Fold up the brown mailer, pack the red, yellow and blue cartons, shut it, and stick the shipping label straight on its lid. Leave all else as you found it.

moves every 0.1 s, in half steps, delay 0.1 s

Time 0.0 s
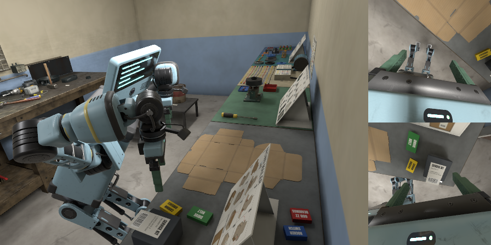C526 R471607389500600500502500400110e396567383 L471616497499600499503499400110e468578573

hold
R500496500 L500496500
R500488500e502502488 L500488500e509506496
R498476499e504498480 L498476499e514504492
R498466499e503488481 L498466499e511492492
R500456500501500498500e505478487 L500456500501500498500e505482491
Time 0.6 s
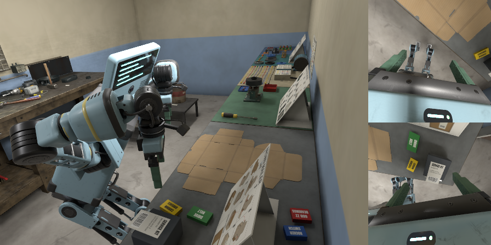C526 R471602389500600500502500400110e397566380 L470610497499600499503499400110e470578572

R499446502e505470491 L500446500e501476489
R497446501e503466495 L498448499e500472491
R498454499e503466495 L500454500e498470495
R501460498498500499500e503466495 L499458502e497468498
R500460500e500464496 L500460500e497468498
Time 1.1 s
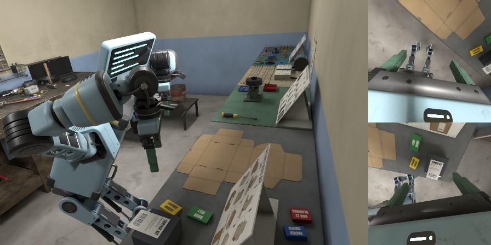C526 R471588389501600500502500400110e397557379 L470597497500600499503499400110e470570570

R497458501e499460497 L500458500e497466498
R497456501e499460497 L498456499499500497500e494464499
R500458500e499460497 L498458499e494462499
R500460500501500498500e497458496 L498460499e492462498
R498458499e495456497 L500458500e489460499
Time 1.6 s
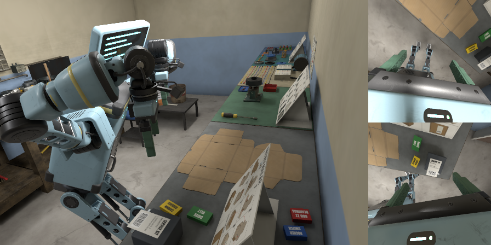C526 R470577389502600500502500400110e397546378 L470585497501600499503499400110e468560569

R498456499e497454498 L499456502e489460499
R498456499e498454499 L497456501e487460499
R500458500e497454501 L498458499e485458498
R500462500e497454501 L500462500e483462497
R500462500e497452501 L500462500e480462498
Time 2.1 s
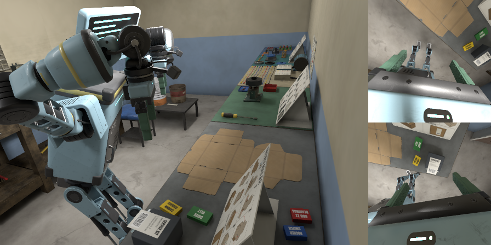C526 R470565389502600500502500400110e396534378 L470574497501600499503499400110e464549569

R502464501e498452503 L500466500e479464497
R503474502499500502500e501456503 L504474500e479472497
R504488500501500503500e505466503 L506488501501500503500e480484498
R507498499501500503500e506484501 L506498501500500504500e490496497
R505506498 L504506500
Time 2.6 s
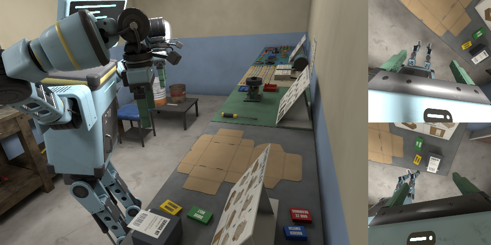C526 R471559389501600500503500400110e396524379 L470568497500600499503499400110e459543568

hold
L498494499
hold
hold
B502502497
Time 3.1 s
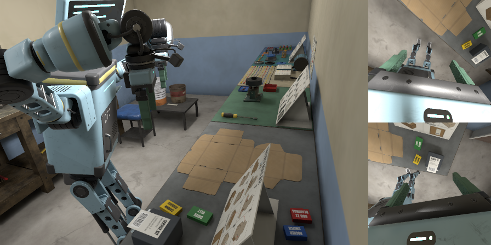C526 R471560389500600500503500400110e397524378 L471569497499600499503499400110e459544568

B505507490
B509513482
B513518474
B517523467
B520527461
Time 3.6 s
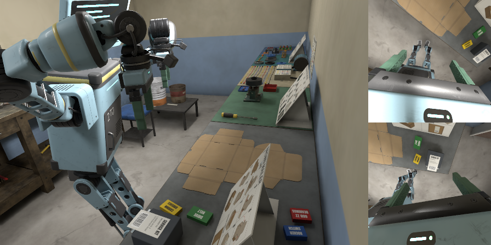C526 R467560390500600500495500400110e393524385 L475569498499600499496499400110e469544569

B523531456
B525533452
B526534450
B526534450
R501500498 B526534450
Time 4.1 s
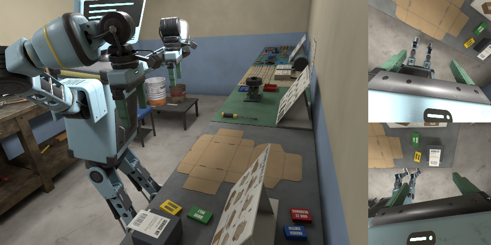C526 R460560394500600500479500402110e386524398 L484569499499600499480499402110e488544570

B525533452
B524531455
B521528460
B518524466
B514519473
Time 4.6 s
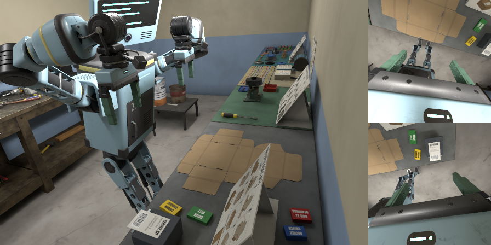C526 R453560399500600500462500408110e380524419 L496569498499600499462499407110e514544567

B510514480
B505508488
hold
hold
hold
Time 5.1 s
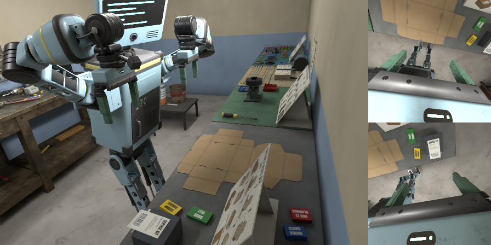C526 R450560400500600500458500409110e379524423 L497569497499600499459499409110e518544566

hold
hold
hold
hold
hold
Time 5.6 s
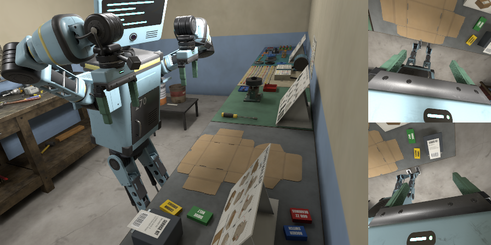C526 R451560400500600500458500409110e379524423 L497569497499600499459499409110e518544566

hold
hold
R501502498499498497500
R502504497500496496500
R501506494502494492500e489506499
R502508492501492489500
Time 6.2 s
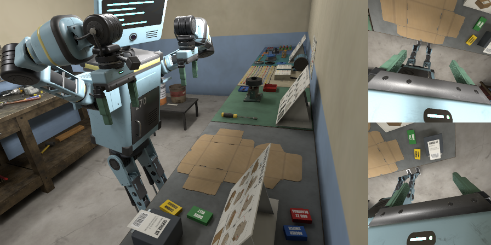C526 R451560399503600500460501408110e378525422 L497569497499600499459499409110e518544566

R503510490500492488500e481512497
R506512490499490486500e479514497
R508514490498488483500e477518496
R509516489500486479500e476524494
R511514488499484477500e473528492
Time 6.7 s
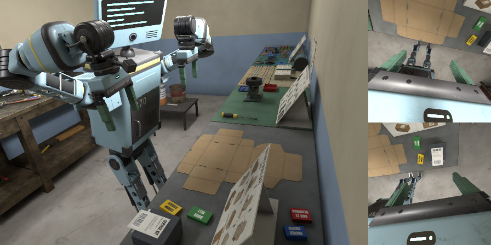C526 R452564397516599500469505405110e372530421 L497569497499600499459499409110e519544565

R516516488497482476500e474530490
R519518490496480475500e474532490
R523518492495478472500e476538489
R529516493494476469500e476542489
R534516496492474466500e477546487
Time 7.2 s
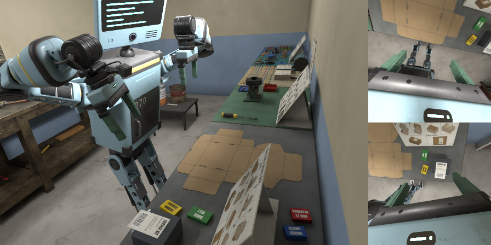C526 R456568394537593502487507401110e367537419 L497569497499600499459499409110e518544566

R540510502489472462500e479548488
R544510506487472461500e484552487
R551508512487472461500e491556483
R556496519485470457500e495556484
R561494527481470455500e500558484
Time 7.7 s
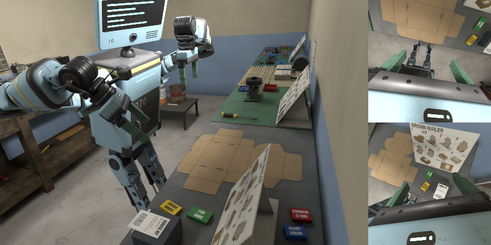C526 R469571395568573508517495402110e362553414 L497568497499600499459499409110e518543566

R567490532478470453500
R569474536473472450500
R572466535467474448500
R573454529459480443500
R571442516451486441500
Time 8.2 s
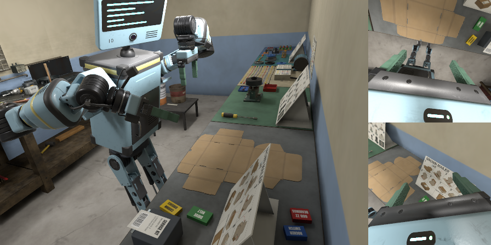C526 R485566403589544514532463413110e365566411 L497569497499600499459499409110e518544566

R566432505440492439500e539544483
R560424499433500440500e540534486
R555406503422506434500e549528486
R549406515421508436500e551524487
R538408521423512437500e554516489
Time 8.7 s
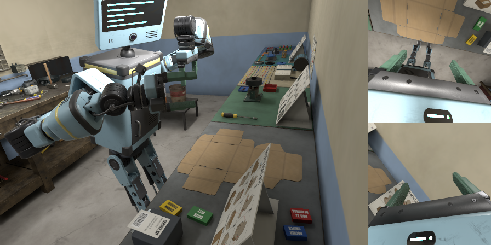C526 R504545405599492508496409459110e379578406 L497569497499600499459499409110e518544566

R533416527424516439500e557512493
R526436531430518450500e554508493
R522450535436516458500e549504495
R523468538441512463500
R521476548442510464500
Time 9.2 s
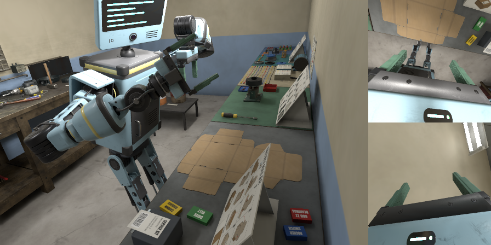C526 R512527414587454514451416526110e394579404 L497569497499600499459499409110e519544565

R519478561441508465500
R518488571441506465500
R515494584437502465500
R513506592436500467500e546482503
R510516597436496467500e545480505
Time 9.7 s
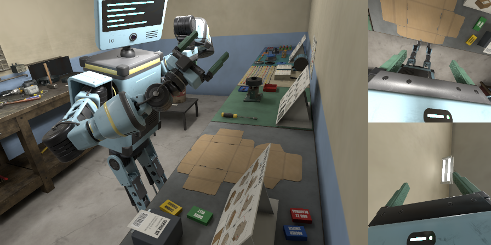C526 R517523430573443538434457562110e404579404 L497569497499600499459499409110e518544565

R509528599435494469500e546482507
R507540600435492469500e545480509
R505552599434488470500
R503562593433486472500
R500570587433484472500
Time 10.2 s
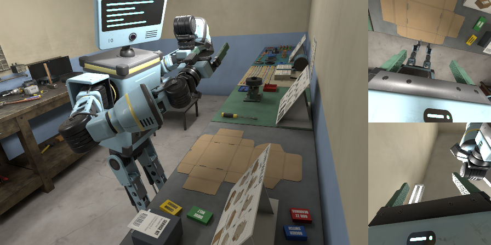C526 R519533459552462577426525562110e419573407 L497569497499600499459499409110e518544566

R498580579432480474500
R497586567433480477500
R496592553432478478500e535464515
R498594537435478480500e532462516
R496592523436478483500
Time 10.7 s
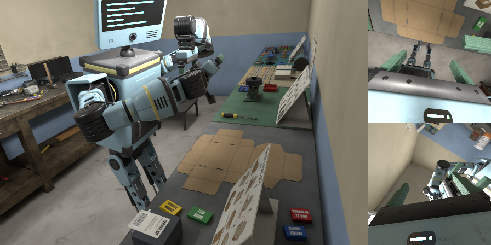C526 R519553477533503594429566523110e427567410 L497569497499600499459499409110e518544566

R497588510437478486500
R497584496438478488500
R497580485440478489500
R498574474442480493500
R499564465446482495500
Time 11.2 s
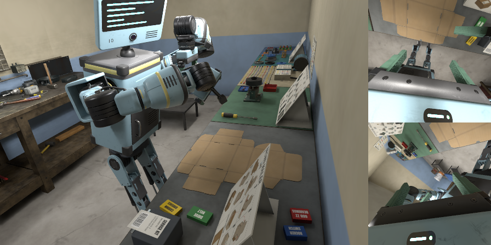C526 R518577479517553583439572466110e435559414 L497569497499600499459499409110e518544566

R500554459447482496500
R501546453451484498500
R500538450453486499500e516466520
R501530448454486500500
R501520448458488502500
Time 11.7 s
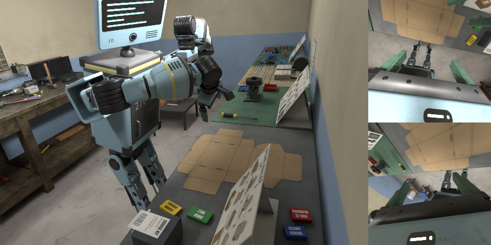C526 R518592466507588547451545425110e441550420 L497569497499600499459499409110e518544566

R500516450462490502500
R501508453465492501500
R501504457469494503500
R501500462473494503500
R501498466476494503500
